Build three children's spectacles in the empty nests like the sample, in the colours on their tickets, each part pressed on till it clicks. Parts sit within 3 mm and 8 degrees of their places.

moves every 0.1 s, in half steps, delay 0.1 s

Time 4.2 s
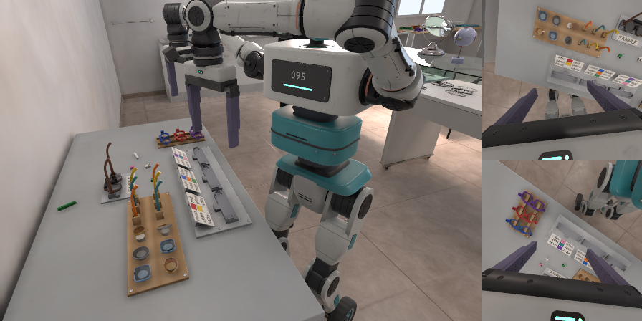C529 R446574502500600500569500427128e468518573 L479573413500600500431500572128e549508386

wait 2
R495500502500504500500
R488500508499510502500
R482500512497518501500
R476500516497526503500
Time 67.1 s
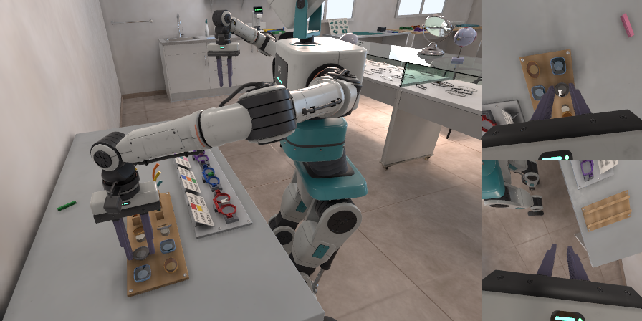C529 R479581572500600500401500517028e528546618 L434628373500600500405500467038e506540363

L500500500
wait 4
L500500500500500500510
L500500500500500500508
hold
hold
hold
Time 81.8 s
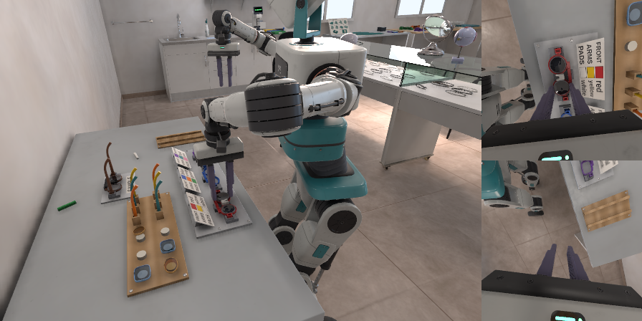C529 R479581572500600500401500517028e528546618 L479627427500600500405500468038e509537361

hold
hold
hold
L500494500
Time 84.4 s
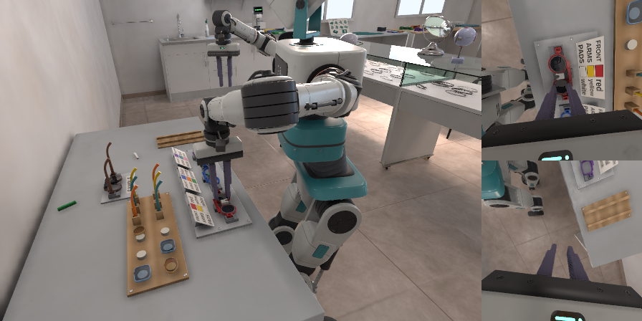C529 R478581572500600500402500517028e528546618 L479627428500600499405500468026e507536363

hold
L499482497
L499466493
L493468480
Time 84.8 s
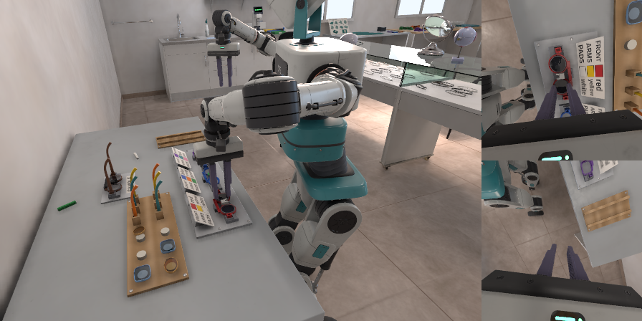C529 R478581572500600500401500517028e528546618 L479624427500600500405500468026e509535361

L487480464500500500516
L475486437
L464488411500502500500e553508468
L460490400
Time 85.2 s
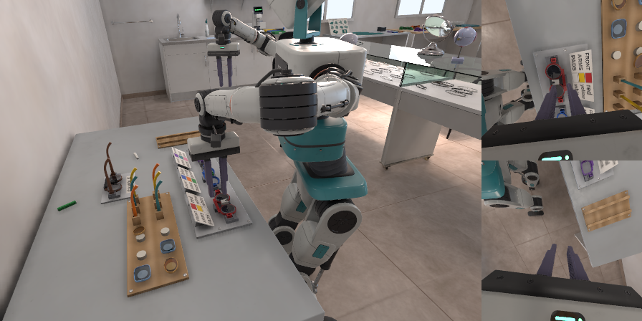C529 R478581572500600500401500517028e528546618 L476620419500600500405500468035e515536357

L459492398498504499500
L459496398498504499500
L459500398
L461508398497504501500
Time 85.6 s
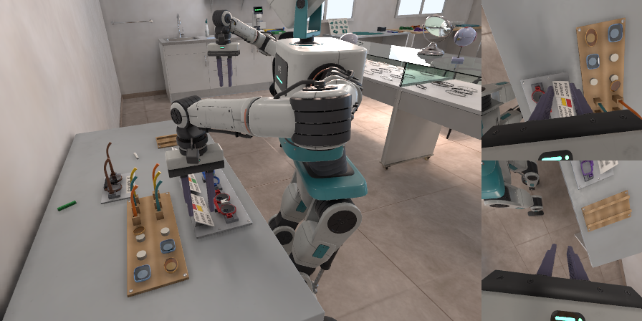C529 R479581572500600500401500517028e528546618 L466618394500600501404501470042e527539351

L462512401e508502497
L462512410
L467512420499502502500
L473512436
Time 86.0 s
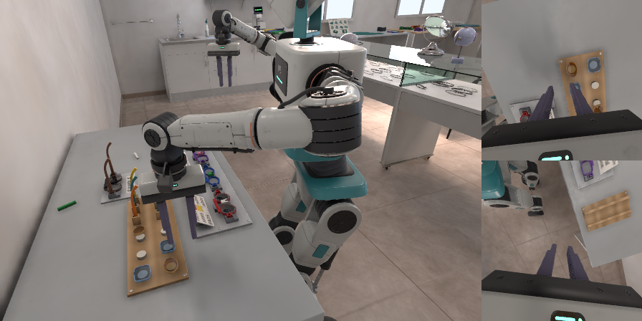C529 R479581572500600500401500517028e528546618 L458620375500600500404500472042e528540350

L479508452
L489504476
hold
L500500500
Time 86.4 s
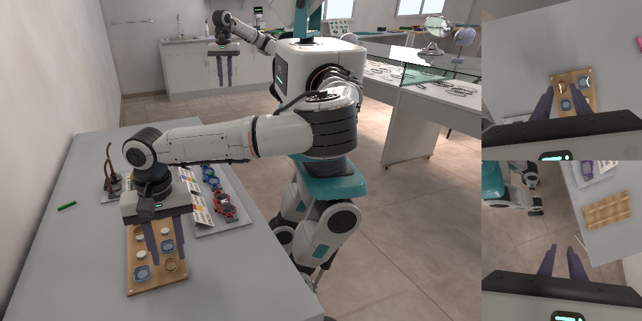C529 R478581572500600500401500517028e528546618 L454622364500600500404500473042e527541351

hold
L500502500
L501512503500496500500
L501526503501494498500
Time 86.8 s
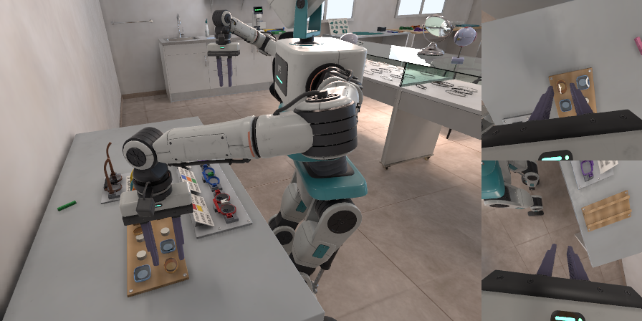C529 R479581572500600500401500517028e528546618 L454622364500600500404500472042e527541351

L499530502
L499526502500498500500
L502516501
hold
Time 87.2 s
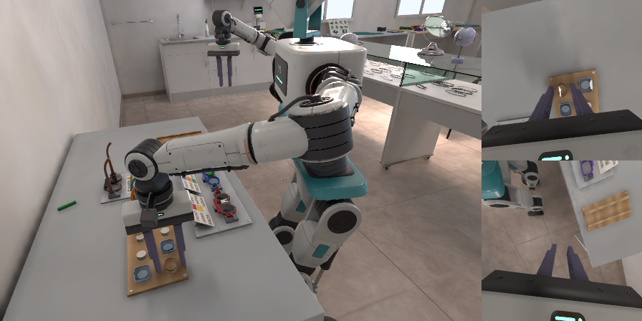C529 R478581572500600500401500517028e528546618 L454628364501600500405501470042e525543351

hold
L501500498500500500487
hold
hold
hold
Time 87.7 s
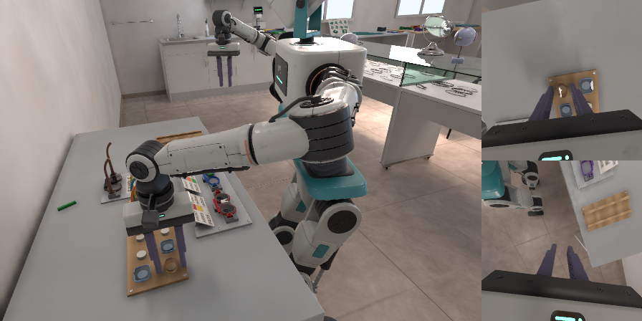C529 R479581572500600500401500517028e528546618 L454628364500600500405500470032e526543351

hold
hold
L500484504
L502470512
L503470528
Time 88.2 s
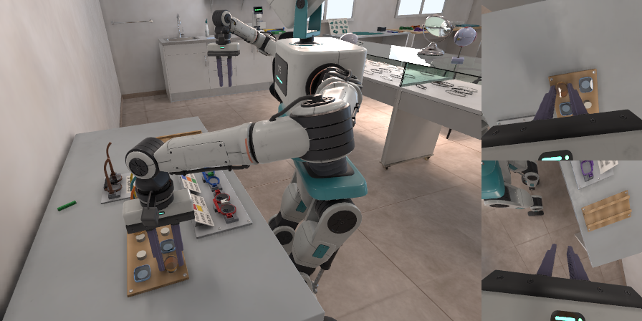C529 R478581572500600500401500517028e528546618 L454626365500600500405500470030e526543351

L509476545
L512476568
L517476588e488480508
L518480595500498500500
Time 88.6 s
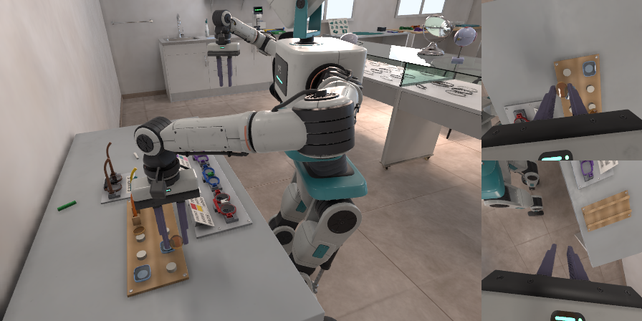C529 R479581572500600500401500517028e528546618 L456620377500600500405500470030e526541351

L519486597
L521494598
L519498597
L518500599500498500500
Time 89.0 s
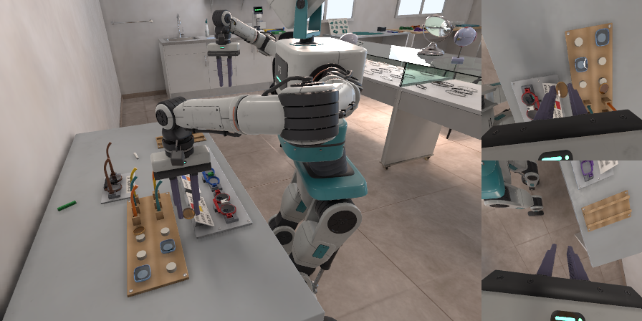C529 R479581572500600500401500517028e528546618 L461618399500600499405500469030e521537354

L518500599e451480533
L521504598e449478539
L521506598503498499500e447484543
L518506599e445488548
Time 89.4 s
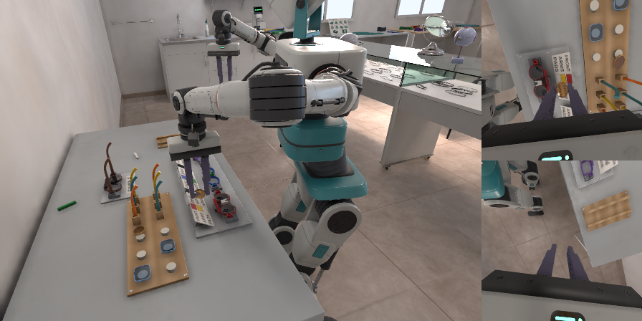C529 R478581572500600500401500517028e528546618 L465618421500600499405499468030e510533361

L517508597e444490554
L517508592e447492558
L517508583
L513508562
